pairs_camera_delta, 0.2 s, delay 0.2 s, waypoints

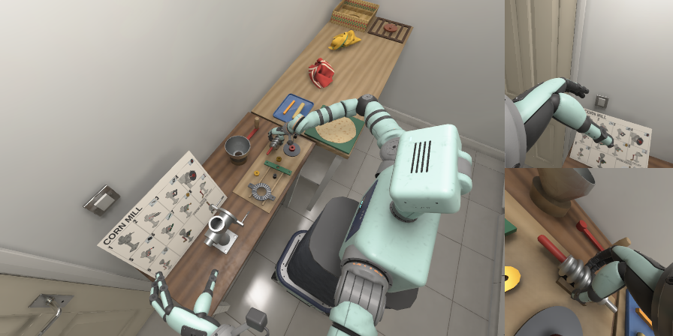R 121 -139 1187, 0 51 86, -85 -45 27, 43, tips 13 10 105, 17 65 105, 4 65 105. L -120 201 424, -20 -47 86, 97 3 24, 81, tips 13 10 103, 18 -89 104, 3 -89 105. Base. Camera 982, 0 -51 -86

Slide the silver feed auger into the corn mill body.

R: position x=+0 y=-1 z=-1 rotation rx=-0.4 ry=-0.3 rz=+0.5 grip=-6 thumb thumb_x=+0 thumb_y=-1 thumb_z=+0 index index_x=+0 index_y=-8 index_z=+0 middle middle_x=+0 middle_y=-8 middle_z=+0 | L: position x=+0 y=+0 z=+0 | base forward=+0 left=+0 turn_left=+0.0
